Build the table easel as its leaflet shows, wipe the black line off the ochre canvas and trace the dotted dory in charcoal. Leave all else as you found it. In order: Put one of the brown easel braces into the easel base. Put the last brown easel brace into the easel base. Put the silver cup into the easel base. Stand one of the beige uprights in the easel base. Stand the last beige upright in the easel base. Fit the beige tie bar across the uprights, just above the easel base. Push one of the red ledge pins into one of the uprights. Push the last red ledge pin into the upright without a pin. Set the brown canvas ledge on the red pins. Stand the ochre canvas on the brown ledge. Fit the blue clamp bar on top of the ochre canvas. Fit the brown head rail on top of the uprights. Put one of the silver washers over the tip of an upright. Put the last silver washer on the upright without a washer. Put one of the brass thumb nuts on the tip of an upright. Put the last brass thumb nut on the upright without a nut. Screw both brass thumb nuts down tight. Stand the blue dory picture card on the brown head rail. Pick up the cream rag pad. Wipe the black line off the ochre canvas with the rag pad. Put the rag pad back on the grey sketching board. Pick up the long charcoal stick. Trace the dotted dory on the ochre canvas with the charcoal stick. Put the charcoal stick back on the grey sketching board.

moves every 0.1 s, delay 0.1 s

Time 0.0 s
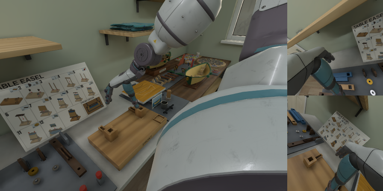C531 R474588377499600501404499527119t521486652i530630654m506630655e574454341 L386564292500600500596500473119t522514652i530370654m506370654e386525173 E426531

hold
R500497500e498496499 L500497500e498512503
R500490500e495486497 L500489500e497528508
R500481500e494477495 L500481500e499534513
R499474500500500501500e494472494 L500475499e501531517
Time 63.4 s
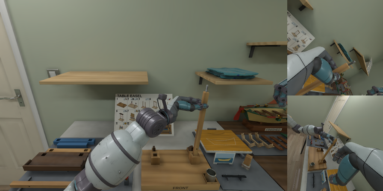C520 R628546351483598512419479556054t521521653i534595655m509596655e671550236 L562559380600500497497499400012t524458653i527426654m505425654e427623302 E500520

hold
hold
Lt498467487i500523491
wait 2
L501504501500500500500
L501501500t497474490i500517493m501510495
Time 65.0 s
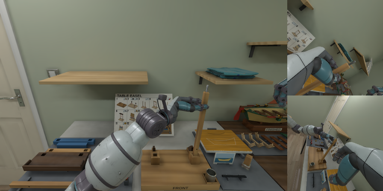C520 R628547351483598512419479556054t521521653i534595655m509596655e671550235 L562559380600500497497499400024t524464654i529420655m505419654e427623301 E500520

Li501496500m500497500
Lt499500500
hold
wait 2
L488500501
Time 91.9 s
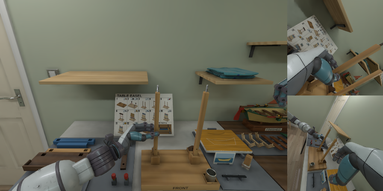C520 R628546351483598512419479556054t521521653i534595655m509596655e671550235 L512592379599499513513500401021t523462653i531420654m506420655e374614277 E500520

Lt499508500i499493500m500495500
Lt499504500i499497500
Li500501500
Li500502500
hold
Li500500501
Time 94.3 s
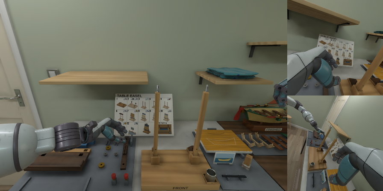C520 R628547351483598512419479556054t521521653i534595655m509596655e671550235 L471603384569570519511516402034t522469653i530414655m506415655e348552275 E500520

L453508513501499521500e495476493
L451510515501499521500e497481495
L451511518501500521500e499483497
L452516519501499520500e500488499
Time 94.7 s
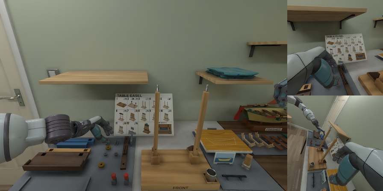C520 R628546351483598512420479556054t521521653i534595655m509596655e671550235 L451606390546586522507520402034t522469653i530414655m506415655e346543273 E500520

L454518522500499520500e503490504
L456523522499499520500e507494510
L459522525499499520500e509495513
L461522524500498519500e510497514
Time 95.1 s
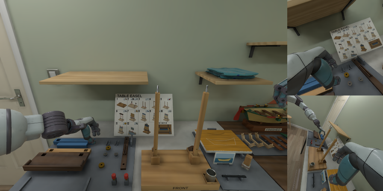C520 R628547351483598512419479556054t521521653i534595655m509596655e671550235 L431615399520596521502521402034t522469653i530414655m506415655e349541276 E500520

L468520519500498516500
L476514514500499511500
L487508508500499506500
hold
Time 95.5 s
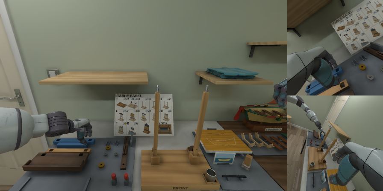C520 R628547351483598512419479556054t521521653i534595655m509596655e671550235 L417623406501598521500521402034t522469653i530414655m506415655e351541280 E500520

hold
hold
hold
hold
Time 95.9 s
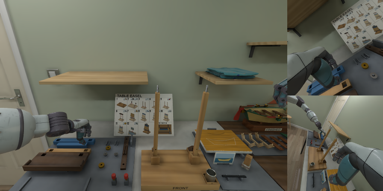C520 R628547351483598512419479556054t521521653i534595655m509596655e671550235 L417623406500598521500521402034t522469653i530414655m506415655e351541280 E500520

hold
L501510498
L503520496
L504526495499500499500e501510502
L504523495e501508502
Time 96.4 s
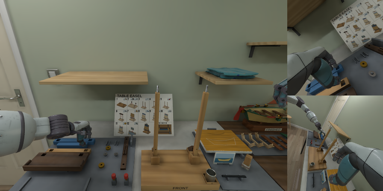C520 R628547351483598512419479556054t521521653i534595655m509596655e671550235 L418628405500598521500521402034t522469653i530414655m506415655e352544281 E500520

L502515493e499505499
L501508489e496504495
L500500489e494501492
L500501487e494501492
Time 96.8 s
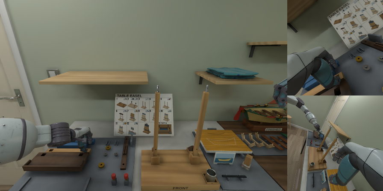C520 R628547351483598512419479556054t521521653i534595655m509596655e671550235 L419633402501598521500521402034t522469653i530414655m506415655e351546279 E500520

L500501488e495501493
L501500490501500500500t499502501e495501493
L500498500505500500500
L500495511509500500500t499503501
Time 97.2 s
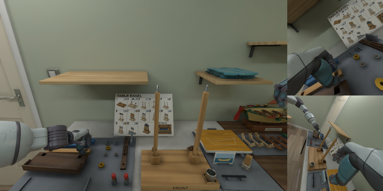C520 R628547351483598512419479556054t521521653i534595655m509596655e671550235 L419633398500598522500522402033t522468653i530415655m506415655e349546276 E500520

L500494518512500500500t499501500
L500496519513500500500
L500501515511500500500
L500505509508500500500
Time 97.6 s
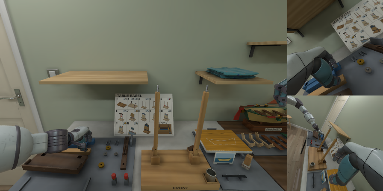C520 R628546351483598512419479556054t521521653i534595655m509596655e671550235 L419631405500593537501537407035t521470653i530414655m506415655e349553277 E500520

L500508504
L500509501
hold
L501505500t501500500
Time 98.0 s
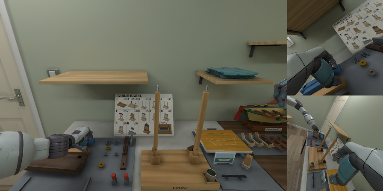C520 R628546351483598512419479556054t521521653i534595655m509596655e671550236 L419633407500591542501542409034t521468653i530415655m506415655e349555277 E500520

L507504500e502500503
L513504500t501502501e505500507
L517503500e506502508
L516503499t502504501e506503508
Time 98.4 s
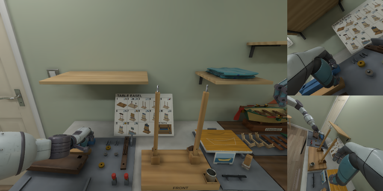C520 R628546351483598512419479556054t521521653i534595655m509596655e671550235 L422633407500591542501542409031t520466653i530415655m506415655e351555279 E500520

L517503498t502505501e506503508
L516502498e505501507
L516501499t500502500e506502507
L516500499t499499500e506502507
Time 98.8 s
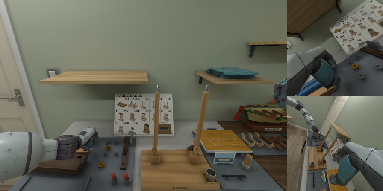C520 R628546351483598512419479556054t521521653i534595655m509596655e671550235 L428634406500591542501542409036t522471654i530415655m506415655e353556282 E500520

L517499499e506502507
L517500498e506500508
L516499499e506499508
L514499499e505501506
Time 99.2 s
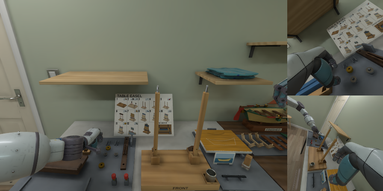C520 R628547351483598512419479556054t521521653i534595655m509596655e671550235 L435634406500591542501542409035t521470654i530415655m506415655e355557285 E500520

L508491500498500500500e503494504
L499486500496500500500e500485501
L491485500492500500500
L487489498488500500500
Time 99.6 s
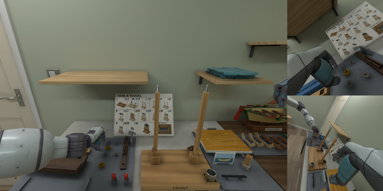C520 R628547351483598512419479556054t521521653i534595655m509596655e671550235 L437630406500592538501538408035t521470654i530415655m506415655e356552286 E500520

L484495495485500500500
L482498494484500500500
L481500494484500501500
L481500494484500501500e503479502
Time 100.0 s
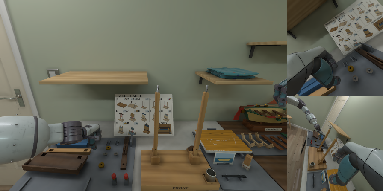C520 R628547351483598512419479556054t521521653i534595655m509596655e671550235 L430629403500598518501518402035t521470654i530415655m506415655e356544286 E500520

L484500495486500500500e504481503
L488499496489500500500
L493500498
hold
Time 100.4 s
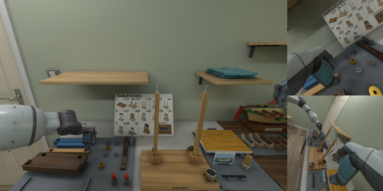C520 R628547351483598512419479556054t521521653i534595655m509596655e671550235 L425629400500600501500501400035t521469654i530415655m506415655e357539286 E500520

L499500500499500500500
hold
hold
hold
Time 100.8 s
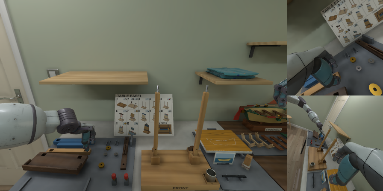C520 R628547351483598512419479556054t521521653i534595655m509596655e671550235 L424629400500600500500500400035t521469654i530415655m506415655e357539287 E500520

hold
L498501502505500500500
L495502505511500500500
L493503506515500500500
L493504507516500499500
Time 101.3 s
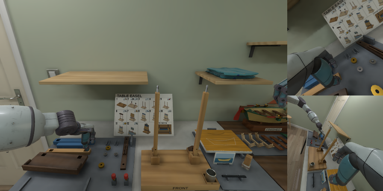C520 R628547351483598512419479556054t521521653i534595655m509596655e671550235 L423629402500600509500509400035t521469654i530415655m506415655e354542283 E500520

L492504508517500499500
L492505508517500500500e489523486
L494504507516500500500e491522488
L495504506514500499500e493520490
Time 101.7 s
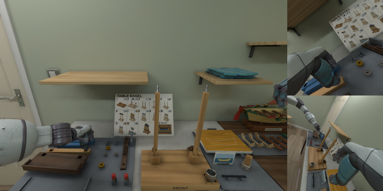C520 R628547351483598512419479556054t521521653i534595655m509596655e671550235 L420631406500595532500532405035t521469654i530415655m506415655e350551278 E500520

L497506503509500499500
L498507502
L500510500
L501510500
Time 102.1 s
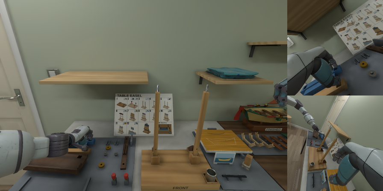C520 R628546351483598512419479556054t521521653i534595655m509596655e671550235 L419632408501591542501542409034t521469654i530415655m506415655e349555277 E500520

Lt500501500
L500507501
hold
Lt501504501
Lt502505501
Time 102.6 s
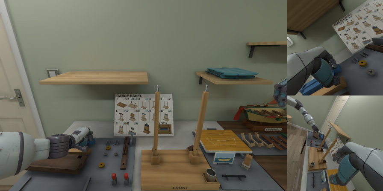C520 R628546351483598512419479556054t521521653i534595655m509596655e671550236 L419633408501591541501541409032t521467653i530415655m506415655e349555277 E500520

hold
L500505501t502506501
L500499501
L500492501500500501500t502506501
L503491500496499502500t501506501
L505493497491499504500t499500500
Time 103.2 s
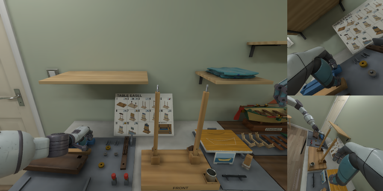C520 R628546351483598512419479556054t521521653i534595655m509596655e671550235 L419631407500592540501540408037t522472654i530415655m506415655e349553277 E500520

L507499496486499506500t499497500e513475518
L508503495484499507500e518473523
L509504495483498507500
L508505495483498507500
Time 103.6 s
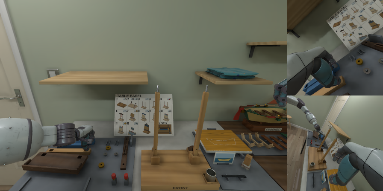C520 R628547351483598512419479556054t521521653i534595655m509596655e671550235 L422632404491598520500520402035t522470654i530415655m506415655e355544285 E500520

L506505496484498506500
L505506496487499505500
L502509497492499503500
L500511499
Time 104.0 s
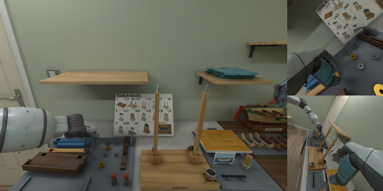C520 R628547351483598512419479556054t521521653i534595655m509596655e671550235 L423635402484599502501502400035t522469654i530415655m506415655e362540292 E500520

L498513500e503501503
L498512500e502502502
L498507501
L499504500
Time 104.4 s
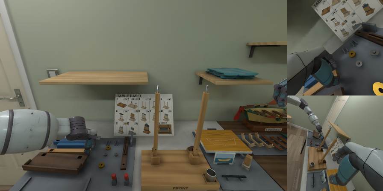C520 R628547351483598512419479556054t521521653i534595655m509596655e671550235 L423640402484599501501501400035t522469654i530415655m506415655e362542293 E500520

hold
Lt500497500i500503500m500502500
Lt500493500i500506500m500505500
Li500506500m500505500
Lt500493500i500506500m500505500
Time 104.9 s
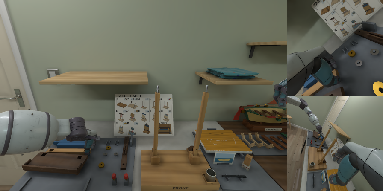C520 R628547351483598512419479556054t521521653i534595655m509596655e671550235 L423640402484599501501501400027t522466654i530418655m506418655e362542293 E500520

Lt500499499i500506499m500501499
Lt500495498i500503499m500502499
Lt500491497i499504498m500503498
Lt501487497i499504498
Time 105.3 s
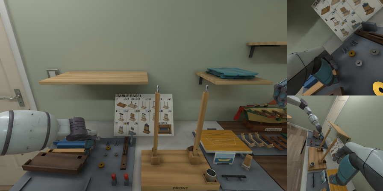C520 R628547351483598512419479556054t521521653i534595655m509596655e671550235 L423640402484599501501501400024t521465653i530422655m506419654e362542293 E500520

Lt501491498
Li500504499
Lt501491498i500505499m501504499
Lt501490498i500506499
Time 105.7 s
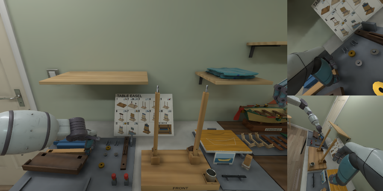C520 R628547351483598512419479556054t521521653i534595655m509596655e671550235 L423640402484599501501501400023t521463653i530421654m505419654e362542293 E500520

Lt501491498i500505499
L502500500
L509500500t501491498m500505499
L516500499t501490497i499505498m500506498
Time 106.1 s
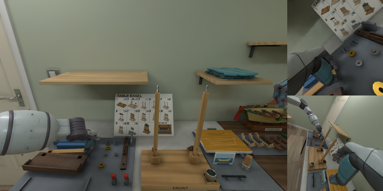C520 R628547351483598512419479556054t521521653i534595655m509596655e671550235 L423640402484599501501501400021t521462653i530423654m506418655e363542294 E500520

L521499499i499503499
L522499499m500507498
L522499500t501491498i500501500e512497511
L522500500
